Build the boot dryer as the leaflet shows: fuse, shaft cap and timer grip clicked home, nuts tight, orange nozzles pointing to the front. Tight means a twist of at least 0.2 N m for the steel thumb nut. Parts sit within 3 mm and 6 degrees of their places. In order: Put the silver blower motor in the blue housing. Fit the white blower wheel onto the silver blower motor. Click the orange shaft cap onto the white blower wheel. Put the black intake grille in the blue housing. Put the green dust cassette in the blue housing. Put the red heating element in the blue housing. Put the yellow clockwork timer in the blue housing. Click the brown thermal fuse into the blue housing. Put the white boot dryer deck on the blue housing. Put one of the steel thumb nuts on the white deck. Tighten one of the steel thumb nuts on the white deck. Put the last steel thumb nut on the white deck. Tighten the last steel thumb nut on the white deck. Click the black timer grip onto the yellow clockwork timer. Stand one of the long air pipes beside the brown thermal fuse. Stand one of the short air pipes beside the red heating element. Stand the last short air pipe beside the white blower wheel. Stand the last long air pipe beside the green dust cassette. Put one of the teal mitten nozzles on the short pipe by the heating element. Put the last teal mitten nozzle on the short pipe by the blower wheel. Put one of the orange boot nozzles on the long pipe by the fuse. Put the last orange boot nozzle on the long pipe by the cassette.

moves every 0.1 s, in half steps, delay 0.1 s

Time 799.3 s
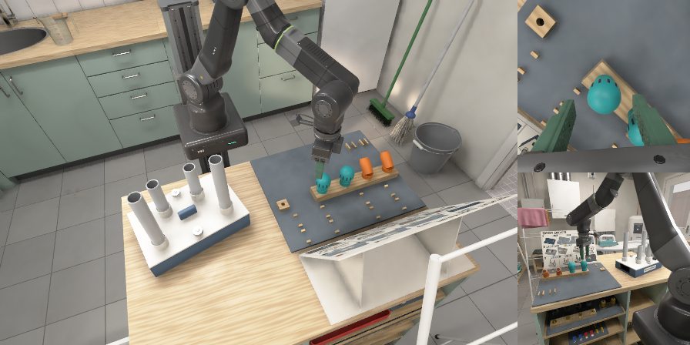C548 R541671407500600500536500593058e490564468

R516556496
R504558499
R498550501
R496536501
R496518501
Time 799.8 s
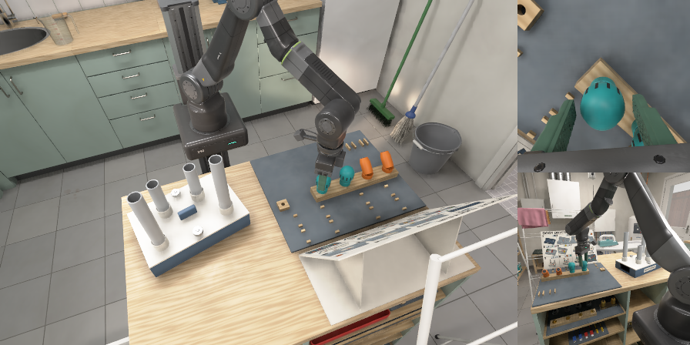C548 R544684406500600500536500593058e496570463

hold
hold
R498498499500500500471
hold
hold
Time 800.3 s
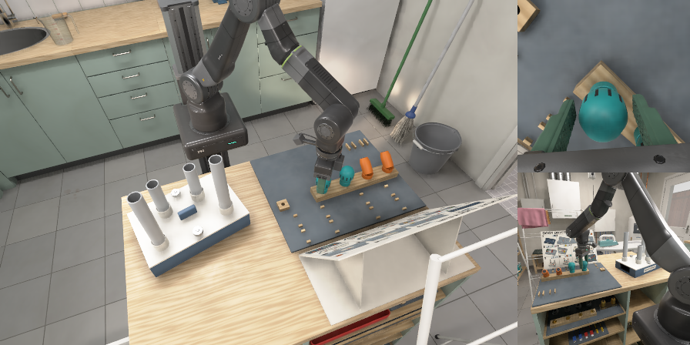C548 R543687406500600500536500593058e497571463

hold
hold
hold
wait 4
R498480501
R498462501
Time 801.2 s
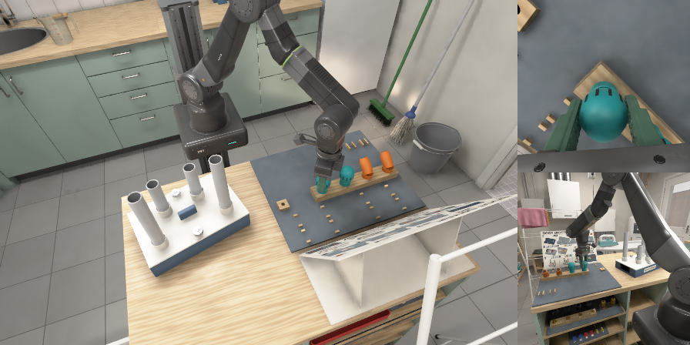C548 R543687406500600500536500593042e497571463

R498452501
R498448501
R498436501
R496420501
R487406501500502500500
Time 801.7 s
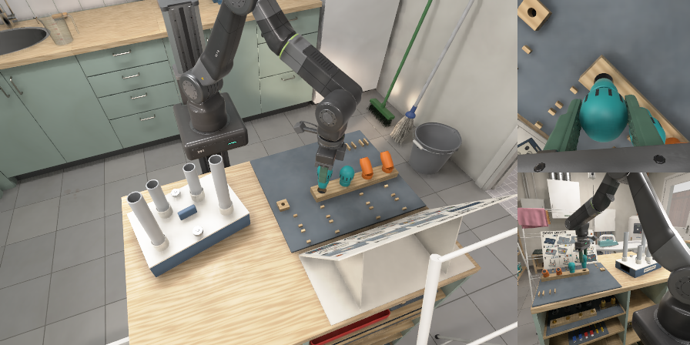C548 R543674406500600500536500593042e493566466

R478398498
R464398495500506500500
R451402491500508500500
R437412490500510500500
R424422489500512500500
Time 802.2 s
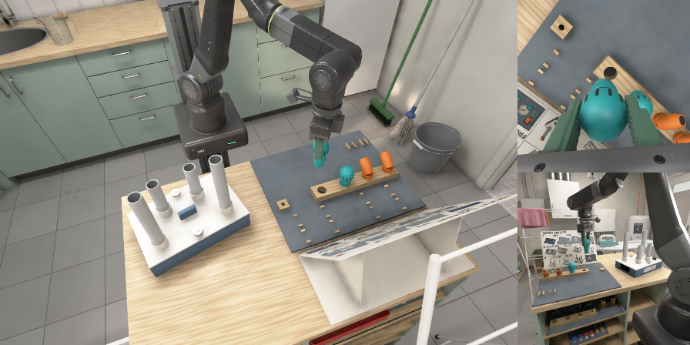C548 R536648405500600500540500592042e481558473

R415434486500514500500
R407442484502516501500
R403452483501516502500
R401458483499516502500
R401458485499516502500
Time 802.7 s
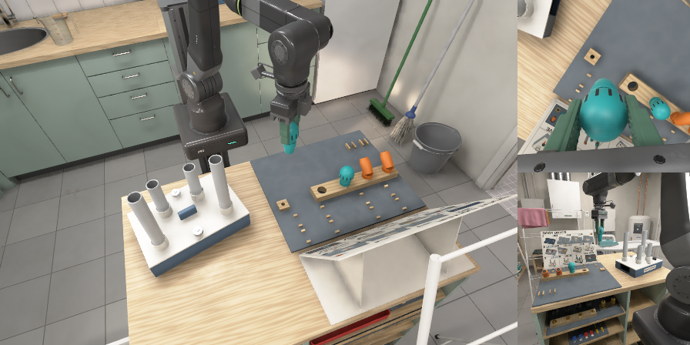C548 R514631400500600500552500586042e467552478

R399458484500516500500
R399458482500516500500
R401460483499516502500
R401458483499518502500
R401460485500518500500
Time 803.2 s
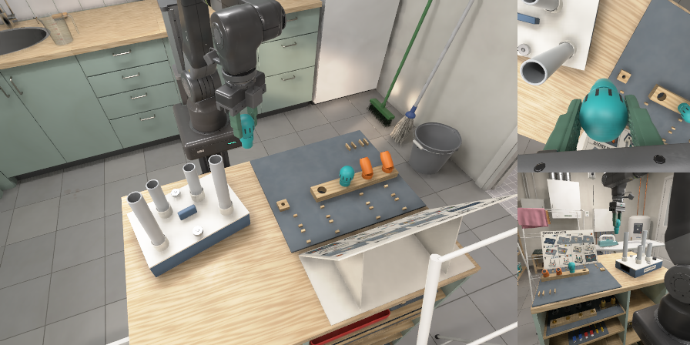C548 R487620395500600500564500577042e456549482

R401460485500516500500
R401458483499516502500
R401462483499516502500
R399468482499516502500
R397482482499518502500
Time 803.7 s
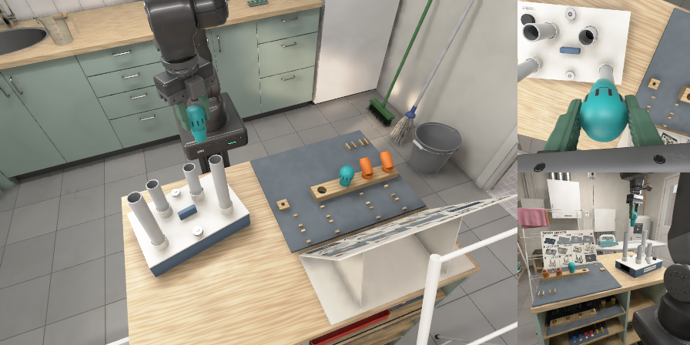C548 R461610390500600500575500566042e450549482

R399504484499518502500
R415538486500514500500
R435568489500510500500
R458584493499506502500
R480584497499504502500
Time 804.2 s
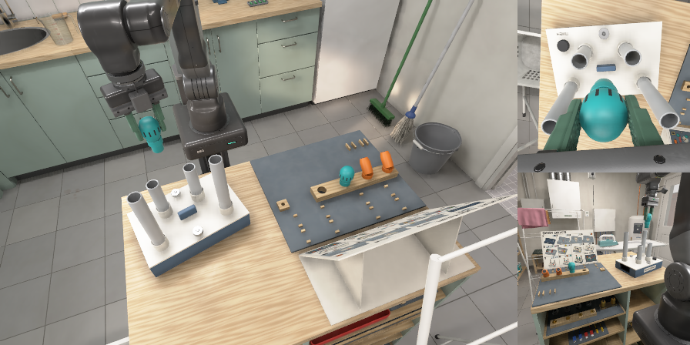C548 R437615386501600500584499555042e445550478

R494566500
R499546502
R501522504
R501506502
hold
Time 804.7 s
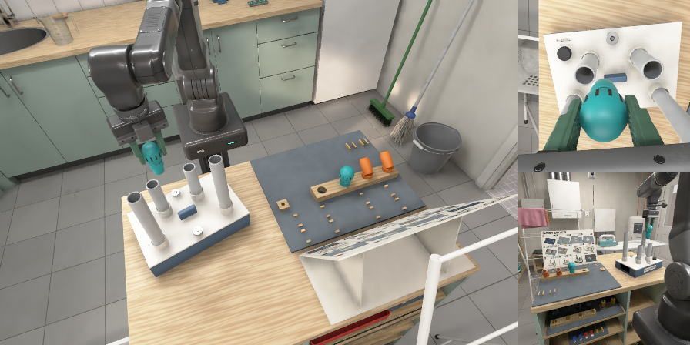C548 R434631385500600500585500553042e445551475

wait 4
R501498502
hold
hold
hold
R482512497
R467526493
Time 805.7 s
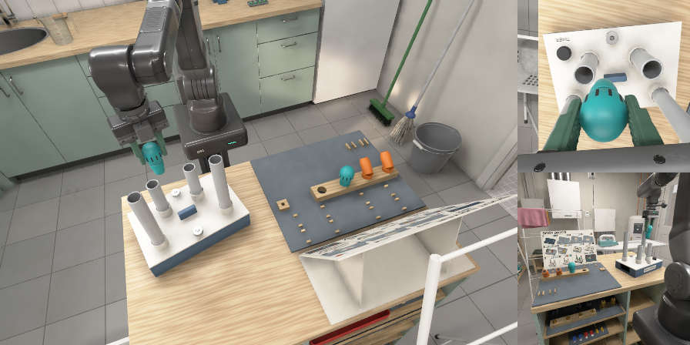C548 R434631385500600500585500553042e445551475

R465532491
R473530493
R486524498
R496518501
R501514502
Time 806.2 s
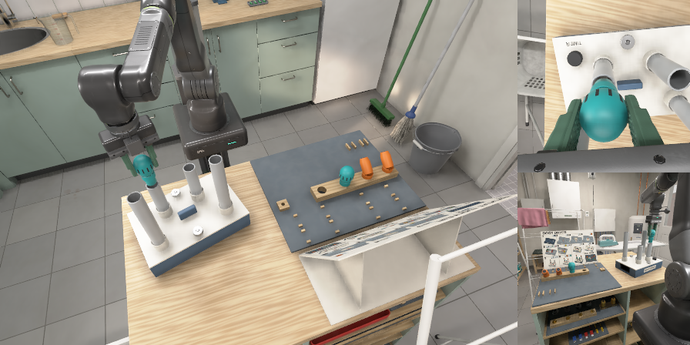C548 R427639383500600500585500553042e443552470

R501512502
hold
hold
hold
R499518502
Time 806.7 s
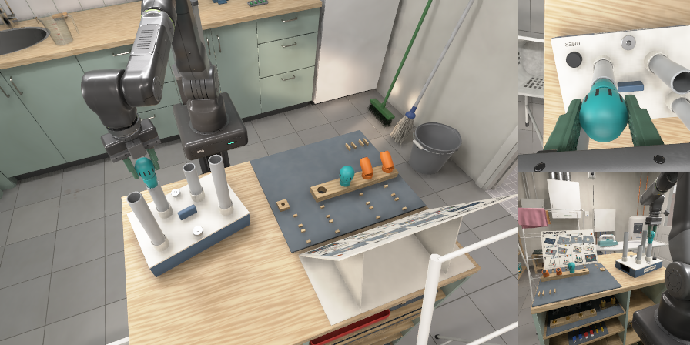C548 R427641383500600500585500553042e443552469

R499532502
R501526502
hold
hold
hold
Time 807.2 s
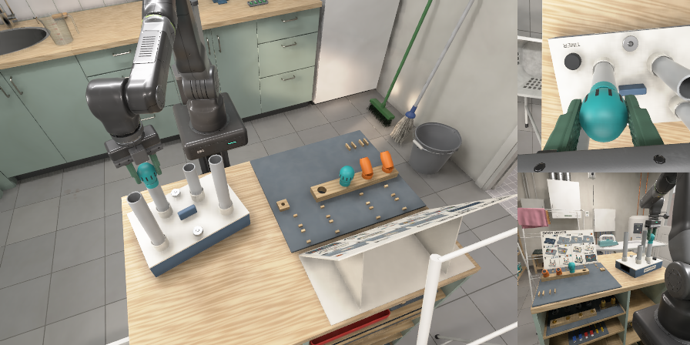C548 R427646383500600500585500553042e443553468

R501500502500500500512
R501498502
hold
hold
R499498502
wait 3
R501460502
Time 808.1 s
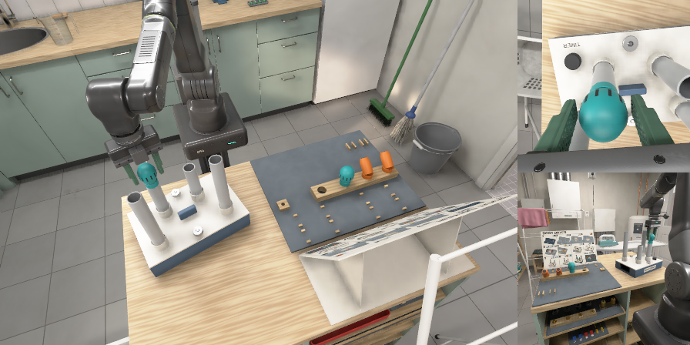C548 R427646383500600500585500553054e443553468

R503422503
R518404509
R538408512
R568428518
R591456524500502500504
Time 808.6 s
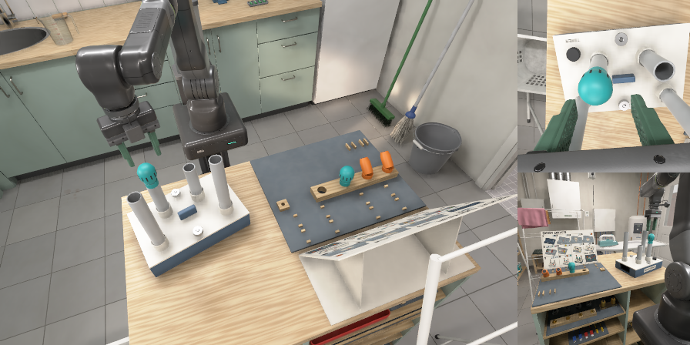C548 R431628384500600500585500553054e444551474

R605482527
R606496528
R607508526501502498500
R607514526
R606516528
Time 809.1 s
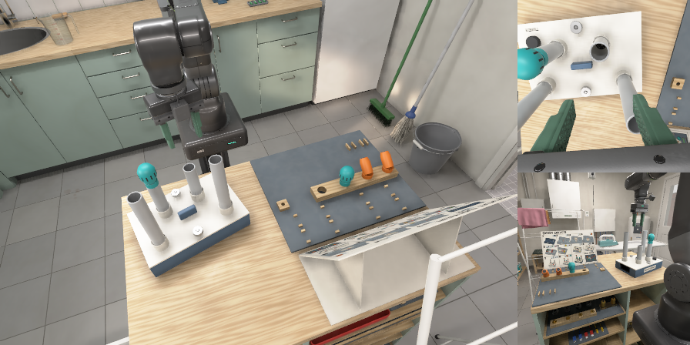C548 R457623391499600500585501552058e450549482

R608516528
R607516526
R607516526501502498500
R606516528
R606516528
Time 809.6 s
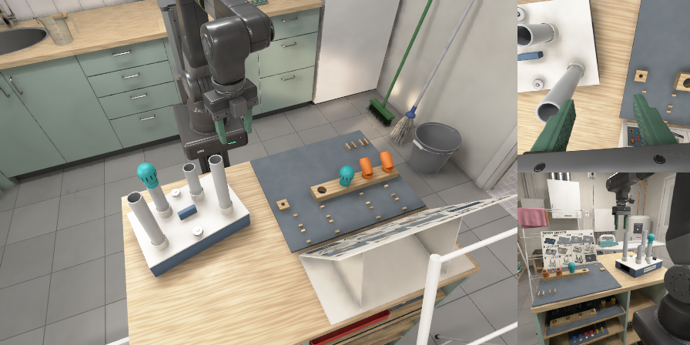C548 R486627397499600500586501551058e456549483

R607516526501502498500
R605514525
R605514525
R605514525
R606516528500502500500
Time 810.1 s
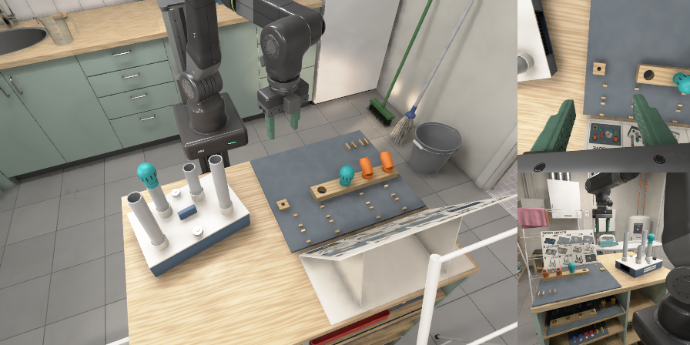C548 R515631404500600500587500550058e466552480

R605518527
R603522525
R599532524
R591548524
R581562521501502498500
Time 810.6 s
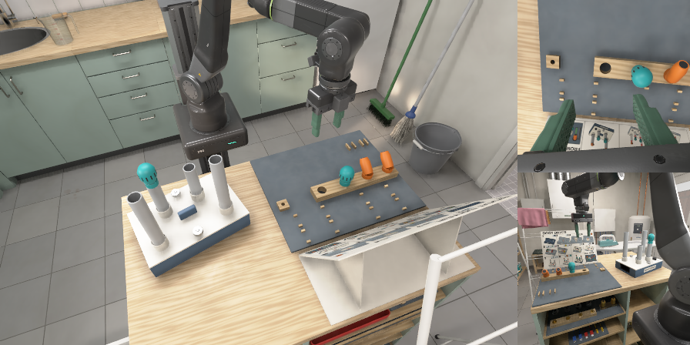C548 R544638411499600500587501549058e482557476

R566578517
R548590513
R531594508499500498500
R515588506
R505568503
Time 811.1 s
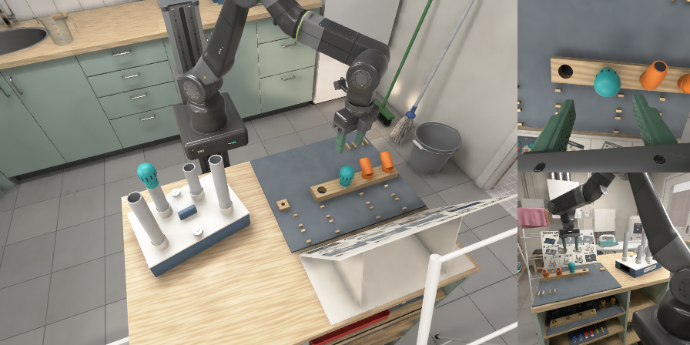C548 R560659415499600500588501548058e497566472

R498548501
R496522501
R498506501
R498498501
hold
hold
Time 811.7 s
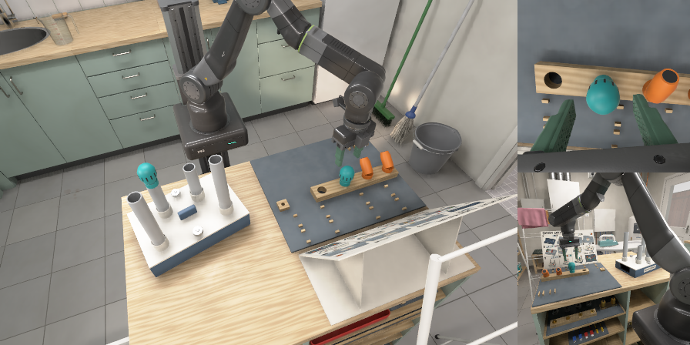C548 R561671415500600500588500548058e500569471

hold
hold
R496496501
hold
R496498501
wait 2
R503518490
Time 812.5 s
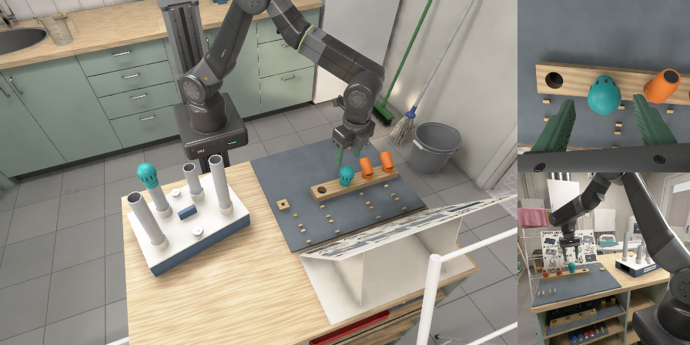C548 R561671415500600500588500548058e500569471

R507538481
R506556485
R501558496
R498550501
R498536501
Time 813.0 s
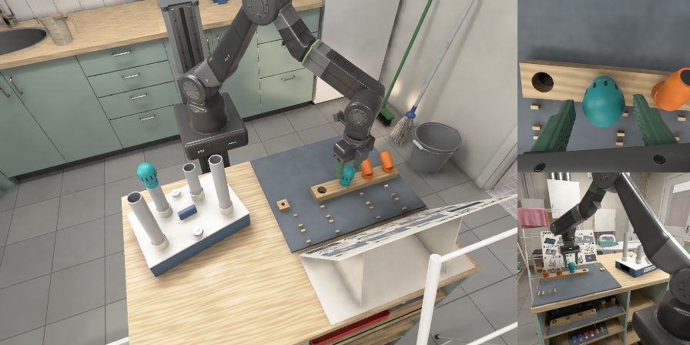C548 R562683412499600500588500548058e505574467

R498518501
hold
R498498501
R498498501500500500471
hold
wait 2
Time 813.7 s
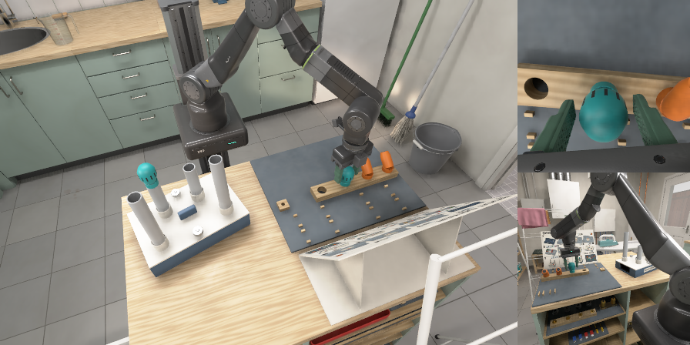C548 R562687412500600500588500548058e507576466

hold
hold
hold
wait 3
R498480499
R498460501
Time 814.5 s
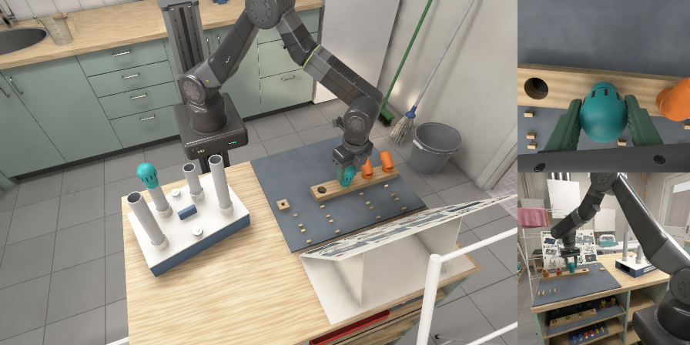C548 R562687412500600500588500548042e507576466

R498452501
R494452500
R478442498
R455436497
R428440492
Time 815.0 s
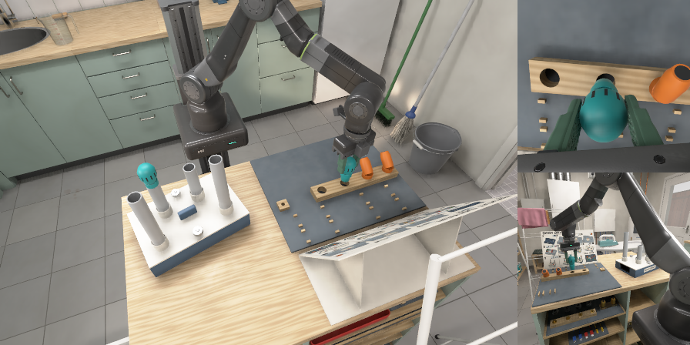C548 R561675412500600500588500548042e502571468

R410450489500498500500
R400456488
R395458489
R395460489500498500500
R395460489
